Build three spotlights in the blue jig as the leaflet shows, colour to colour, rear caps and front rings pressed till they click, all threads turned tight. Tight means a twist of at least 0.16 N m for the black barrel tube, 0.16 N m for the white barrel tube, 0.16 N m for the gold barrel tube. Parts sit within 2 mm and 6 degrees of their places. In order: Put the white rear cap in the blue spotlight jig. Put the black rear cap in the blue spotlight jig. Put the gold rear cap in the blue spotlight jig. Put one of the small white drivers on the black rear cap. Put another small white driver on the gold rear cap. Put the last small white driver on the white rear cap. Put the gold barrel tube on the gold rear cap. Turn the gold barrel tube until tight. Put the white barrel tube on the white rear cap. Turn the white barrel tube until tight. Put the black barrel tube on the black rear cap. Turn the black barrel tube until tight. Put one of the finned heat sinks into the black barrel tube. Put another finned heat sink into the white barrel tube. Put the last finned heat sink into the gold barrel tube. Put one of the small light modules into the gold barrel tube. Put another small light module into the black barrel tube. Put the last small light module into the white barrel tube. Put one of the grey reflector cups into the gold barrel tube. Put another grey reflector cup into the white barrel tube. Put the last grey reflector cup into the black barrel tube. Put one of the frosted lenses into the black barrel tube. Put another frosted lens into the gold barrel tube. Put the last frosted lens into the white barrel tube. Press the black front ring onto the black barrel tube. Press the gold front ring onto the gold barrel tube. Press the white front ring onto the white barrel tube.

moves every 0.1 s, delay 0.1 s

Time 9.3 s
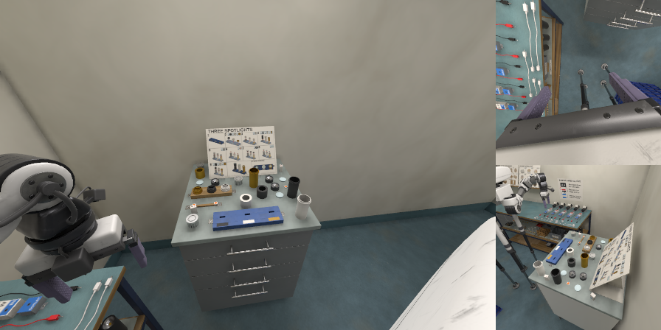C531 R437592294500600500587500549110e419555209

hold
B501498500
B505494500
B510487500
B515480500
B519474500
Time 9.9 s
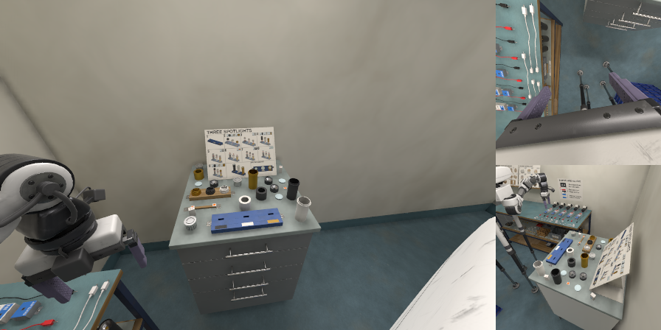C530 R437592294500600500587500549110e419555209

B523470501
B526466501
B528463500
B529461500
B530460500
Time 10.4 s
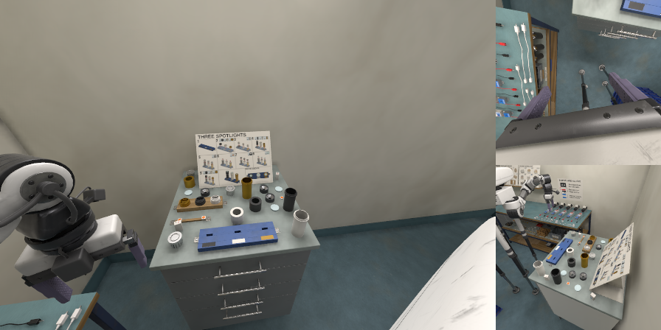C531 R437592294500600500587500549110e418555206

B530460501
B530461501
B528463500
B525466500
B522471500
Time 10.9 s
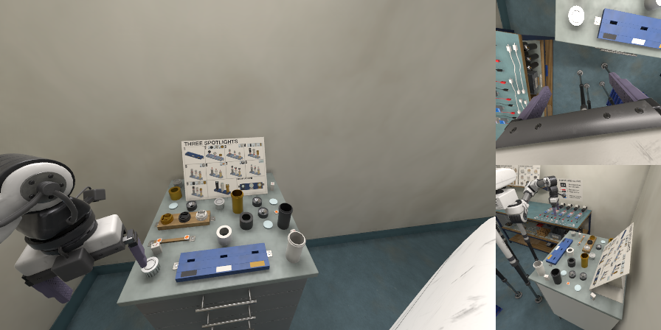C531 R437592294500600500587500549110e418555206

B518476501
B514482500
B509488500
B504494500
hold
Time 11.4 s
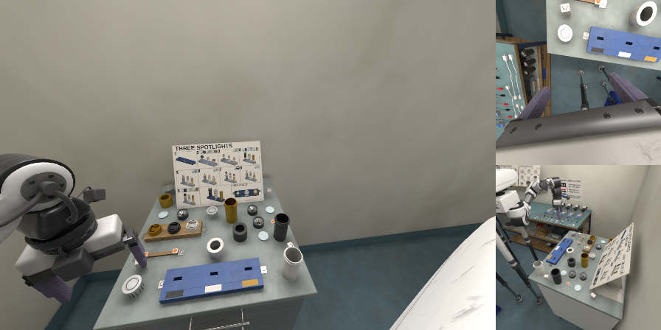C531 R437592294500600499587500549110e419555208

hold
hold
hold
R502499511500505500460
R503499522500511500460
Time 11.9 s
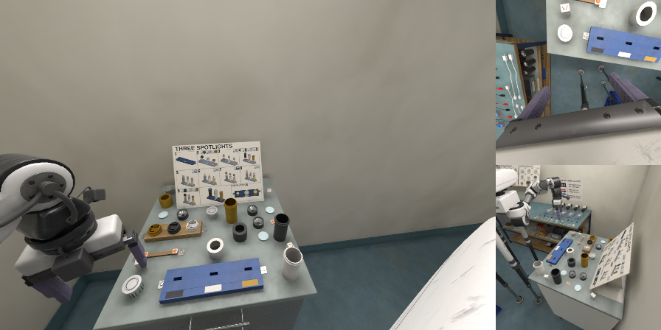C531 R437592295500600500588500548110e419555209

R504508533500519500460
R506519541500526500500
R507524545500533500460e482514549
R506525545501537500471e486516549
R506524544501539500500e489518547
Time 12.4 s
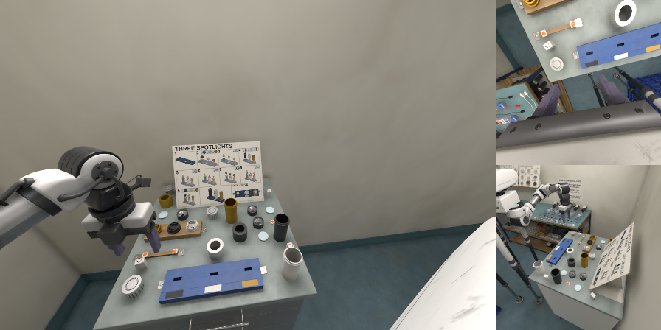C531 R440601317500600499600500495062e409561235

R506524542501539501500e495507541
R506523541501539501500e498504538
R506522541501539500500e499511541
R506523542501539500500e500518543
R505524543501539500500e502519542
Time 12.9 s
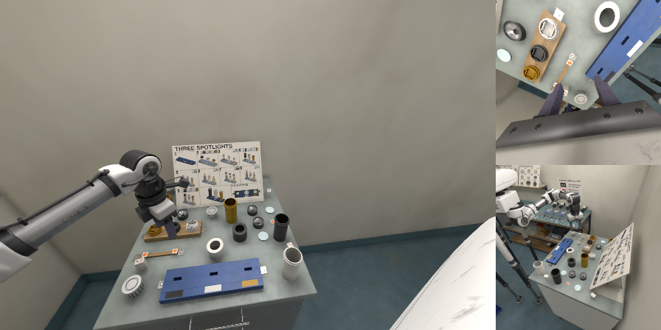C531 R443612338500600499576499435058e407565254

R506524544501538500500e505519543
R506525545501536500500e508517543
R506525541501529501500
R505523535501521501500
R503521524501513500500
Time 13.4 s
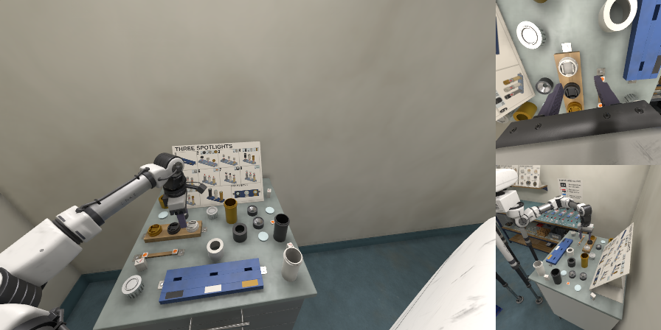C531 R447626361500600499522500403058e411574276

R501518514501507500500
R500511507
hold
R500500500500500500500
hold
R500501500
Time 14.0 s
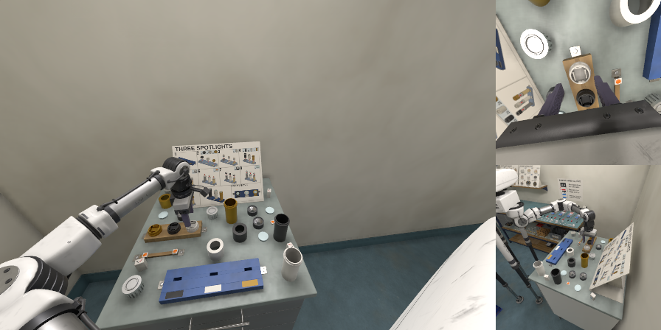C531 R447632366500600500513500401058e413579283

R501506499
R502511498
R503514498
R503513499e500502500
R501511499e500501500
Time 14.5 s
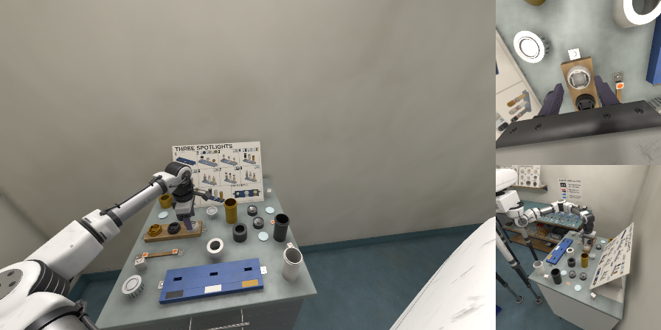C531 R449637366500600500513500401058e413581283

R500509499
R500508500
R500507500
hold
hold
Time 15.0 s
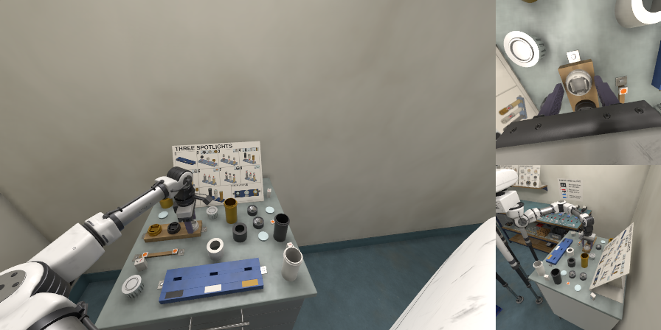C531 R449641365500600500513500401058e412583283

hold
R500500500500500500460
R500500500500500500460
R500500500500500500460
hold
R500500500500500500460
R500500500500500500490
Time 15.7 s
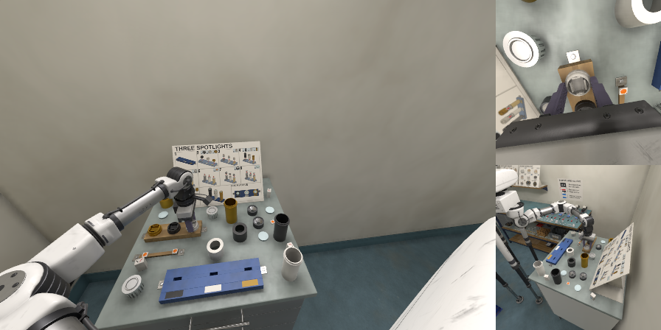C531 R449641365500600500513500401044e412583283

R500500500500500500490
R500500500500500500490
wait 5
R500487500
R502474498
R509471486
R518475473e495485485
R525481463e494487481
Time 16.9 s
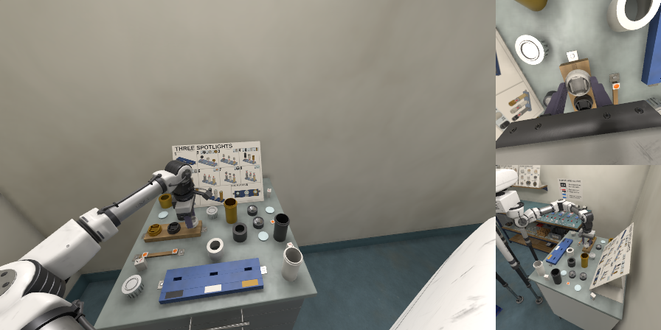C531 R450632363500600500513500401044e412579281

R529487457e494492480
R531491454e494494479
R531492454e495495481
R531496454e496495483
R530501455
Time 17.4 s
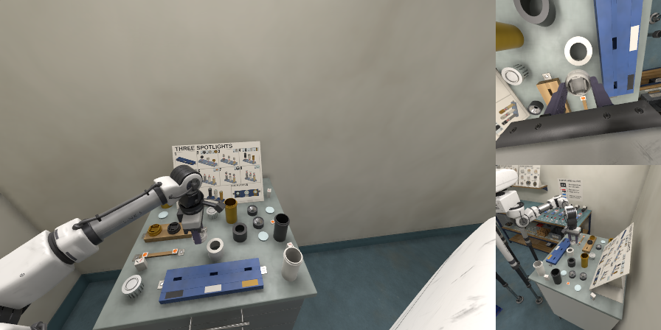C531 R467625338500600501513501401044e408574268

R526511462
R520519471
R512523483
R505521492
R502513498
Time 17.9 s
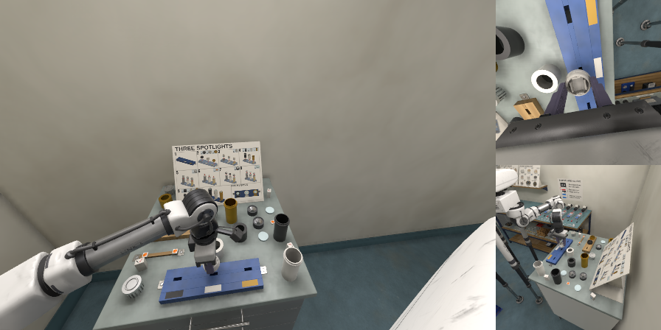C531 R477632322500600500513500401044e407577265

hold
R500500500
hold
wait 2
R500502499
R500504498e500497498
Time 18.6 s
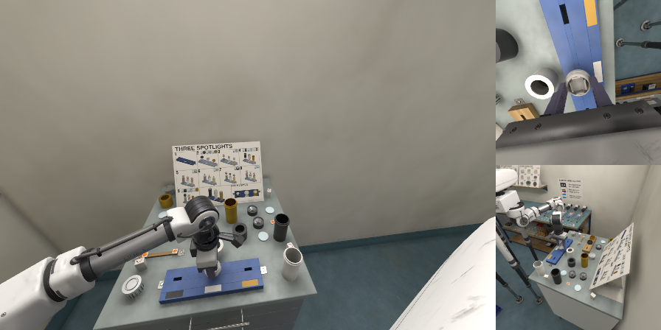C531 R478635321500600500513500401044e407579265

R500504499e500498499
R500504500
R500505500
R500507500
R500508500
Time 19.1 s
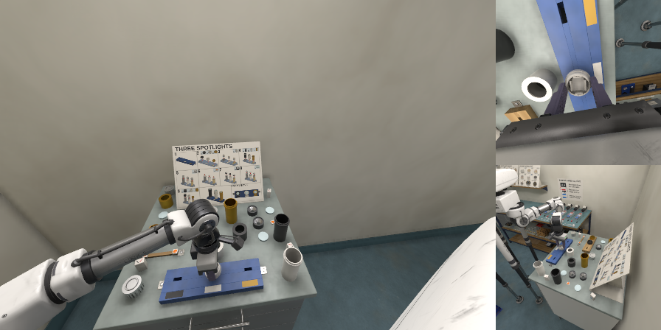C531 R478637321500600500513500401044e407580265

R500511500
R499515500
R499518500499500500500
R499521500
R499524500
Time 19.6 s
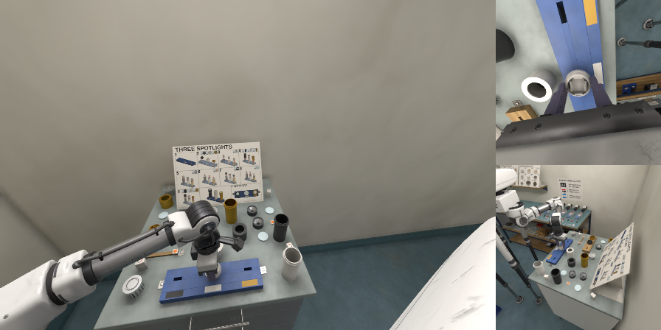C530 R477638322499600502513502401044e406580266

R499525501
R499502502500500500500
hold
hold
hold
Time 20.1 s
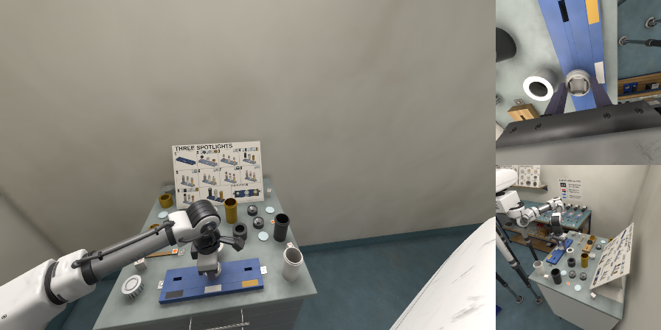C531 R478637321499600502513502401044e407580264

R500503500499500500500
R500502500
R500501500
R500500500
R500497500
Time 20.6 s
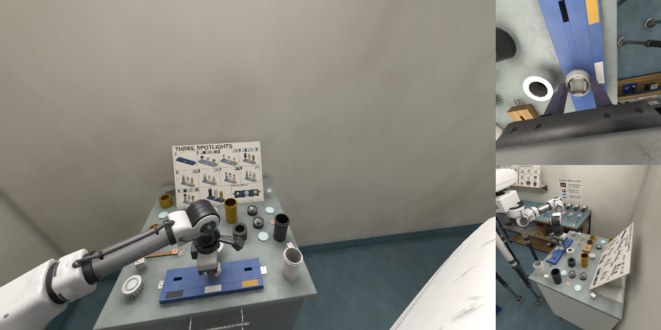C531 R477637322499600502513502401044e407580265

R500491500
R500488499
hold
R500498500
hold
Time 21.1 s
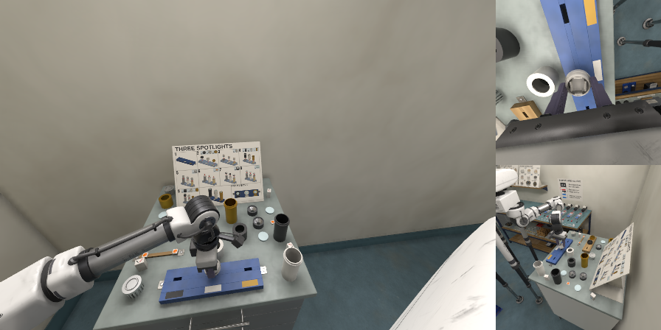C531 R477634321499600502513502401044e407578265

hold
R501506499499499500500
R501511498499499499500
R500510498
R499506499
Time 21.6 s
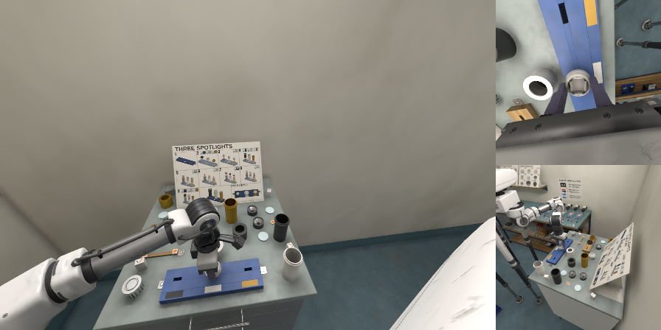C531 R478637321500600500513500401044e407580264

R500505500
R500507500e500498500
R500510500499500500500e500501501
R500514500e499506500
R499517500
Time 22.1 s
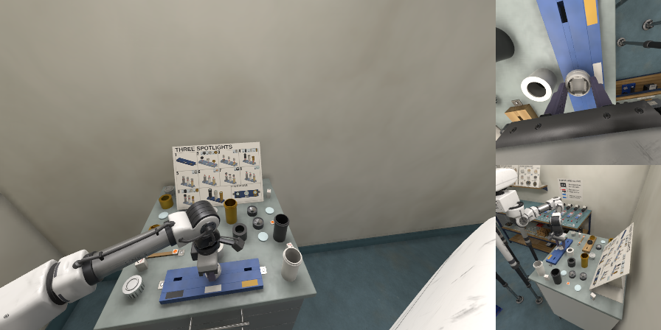C530 R477638322499600501514501401044e407580265

R499521500
R499524500
R499527500
R499502502500500500500
hold
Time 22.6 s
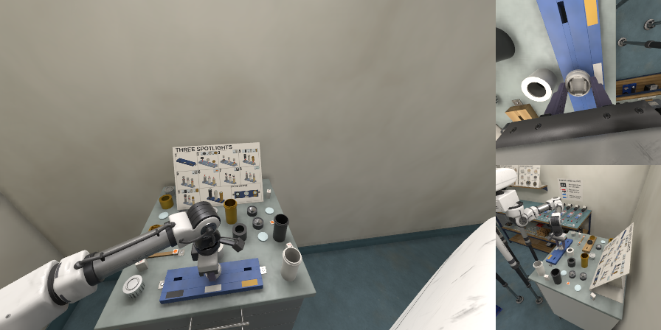C530 R477638322499600502514502401044e406581266

hold
hold
hold
R500502500
R500501500
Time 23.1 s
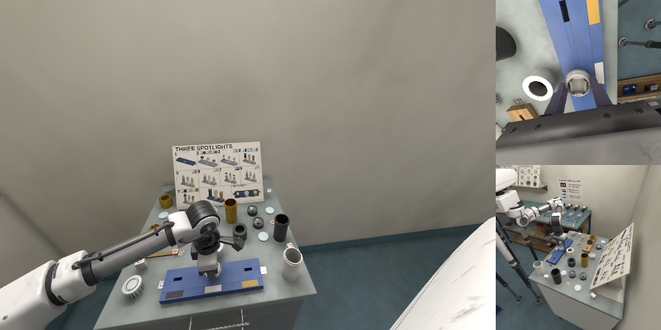C531 R477638322499600502514502401044e407580265

R500500500
R500497500
R500492500
R500490500
R500494500
R500498500
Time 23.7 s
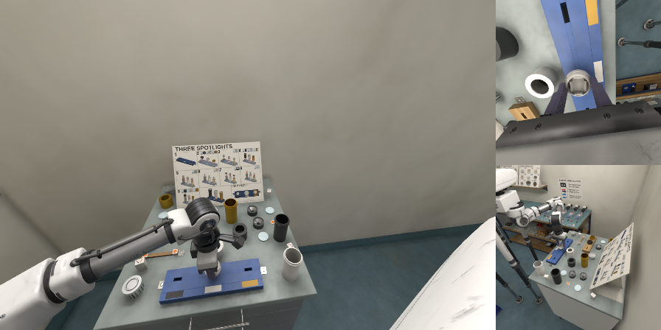C531 R477635322499600502514502401044e407579265

hold
hold
R500505499498500499500
R500509498
R500508498
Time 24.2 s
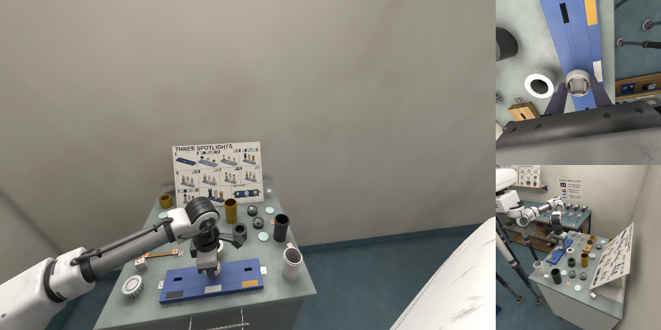C531 R477636321500600500514500401044e407580265

R500505499
R500506500
R500507500499500500500
R500510500e500501501
R500513500
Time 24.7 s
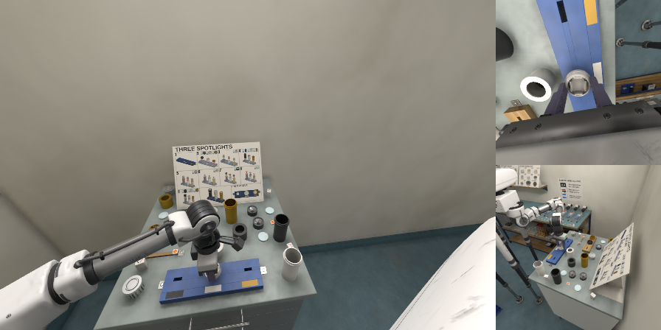C530 R477638321499600500514500401044e407581265

R499517500
R499520500
R499524500
R499527500
R499502502500500500500
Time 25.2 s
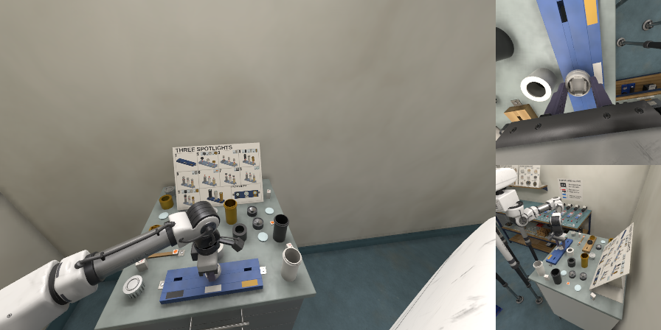C530 R477639322499600501514501401044e406581266

hold
hold
hold
hold
R500496500499500500500
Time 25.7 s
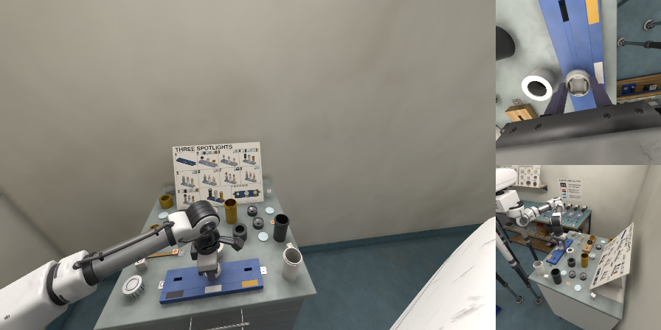C530 R477638322499600501514501401044e407581265

R500491500
R500492500
hold
hold
hold
R501501500500495500500
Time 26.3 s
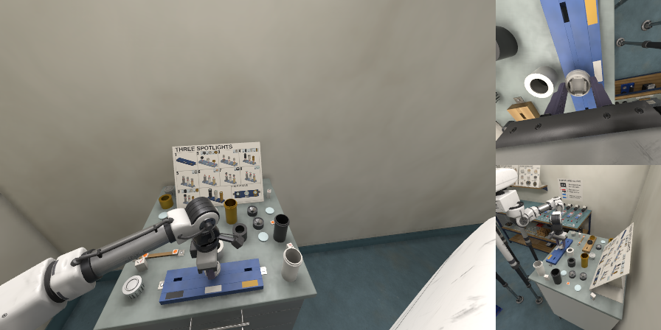C531 R477636321499600500514501401044e407580265

R501502499500490499500
R500503499500488499500
R500503499500489499500e500499498
R500502500500493500500
R500501500
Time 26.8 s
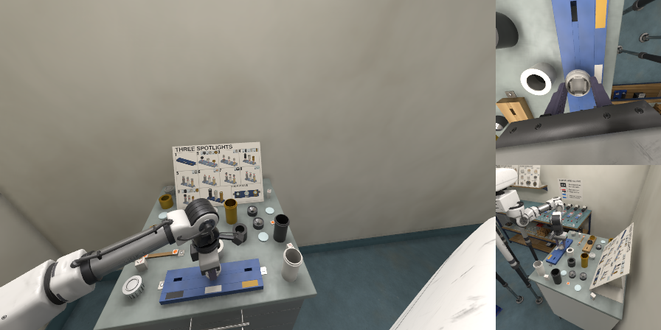C531 R478637321500600500530500404044e407580264

hold
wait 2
R500501499
R500502499
R500503499
R500504500
